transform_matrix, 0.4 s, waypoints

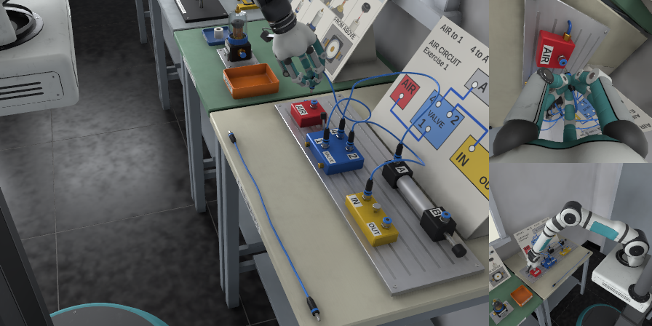R 678 236 122, 44 -17 -88, 74 -48 46, 8, tips 0 -10 142, 9 -3 142, 9 9 143, -9 9 143, -10 -4 143. Base. Camera 206 -770 771, 22 74 -64, 96 -29 0
matrix: 0.503 0.742 0.443 0.678 0.859 -0.484 -0.166 0.236 0.091 0.464 -0.881 0.122; gripper: 0.008; thumb: 0.000 -0.010 0.142; index: 0.009 -0.003 0.142; middle: 0.009 0.009 0.143; ring: -0.009 0.009 0.143; little: -0.010 -0.004 0.143
base: 0.000 0.000 0.000

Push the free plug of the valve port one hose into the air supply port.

matrix: 0.484 0.743 0.463 0.684 0.875 -0.404 -0.267 0.235 -0.011 0.534 -0.845 0.112; gripper: 0.025; thumb: 0.000 0.014 0.123; index: -0.022 0.008 0.111; middle: -0.014 -0.019 0.111; ring: 0.014 -0.020 0.109; little: 0.023 0.008 0.111
